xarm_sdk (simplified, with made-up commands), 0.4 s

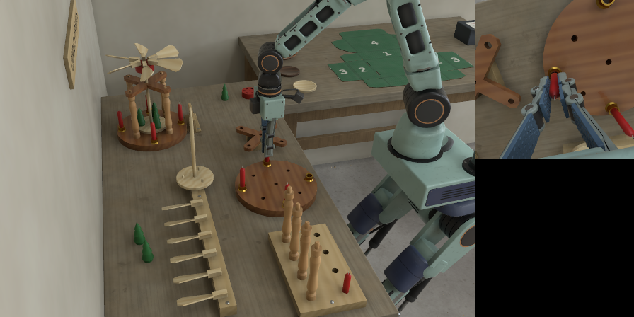R 415 -149 79, 0 0 -100, 0 100 0, 13. Base. Camera 823 1000 900, -22 -79 -58, -96 27 -1
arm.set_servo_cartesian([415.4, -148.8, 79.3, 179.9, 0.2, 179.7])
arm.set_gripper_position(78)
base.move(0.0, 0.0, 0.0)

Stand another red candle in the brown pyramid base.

arm.set_servo_cartesian([414.9, -148.5, 69.0, 179.9, 0.2, 179.7])
arm.set_gripper_position(0)
base.move(0.1, -0.1, 0.0)
